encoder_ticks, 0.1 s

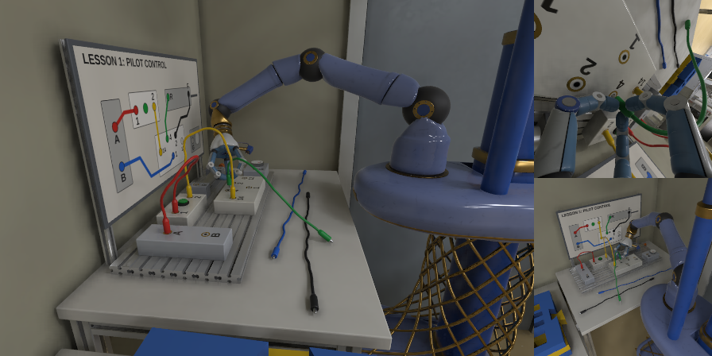R joints 25 65 28 62 12 79 -115, 591 38 90, -25 63 -74, -13 73 67, 12, tips 0 -15 132, 12 5 132, -13 6 132. Torso joints 536. Base. Camera 375 848 378, 12 -94 -32, -99 -12 -1
2333,2786,2365,2748,2181,2949,744,12,0,-15,132,12,5,132,-13,6,132,536,0,0,2048

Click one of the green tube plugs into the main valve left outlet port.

2326,2792,2364,2742,2180,2949,747,0,0,-14,132,-2,4,122,1,4,122,536,0,0,2048
